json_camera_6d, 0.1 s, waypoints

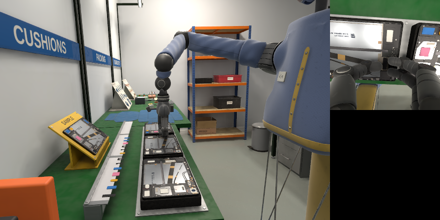R -5 129 1054, 2 98 18, -8 -18 98, 12, tips 0 -18 158, 15 16 159, -15 16 160. Base. Camera 1163, -3 -98 -18
{"arm": {"position": [-0.005, 0.129, 1.054], "rotation": [-0.997, 0.037, -0.072, -0.078, -0.182, 0.980], "gripper": 0.012, "thumb": [0.000, -0.018, 0.158], "index": [0.015, 0.016, 0.159], "middle": [-0.015, 0.016, 0.160]}, "base": [0.000, 0.000, 0.000]}

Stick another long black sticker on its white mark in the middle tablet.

{"arm": {"position": [-0.005, 0.129, 1.054], "rotation": [-0.996, 0.045, -0.071, -0.078, -0.176, 0.981], "gripper": 0.005, "thumb": [0.000, -0.013, 0.159], "index": [0.015, 0.012, 0.160], "middle": [-0.015, 0.011, 0.160]}, "base": [0.000, 0.000, 0.000]}
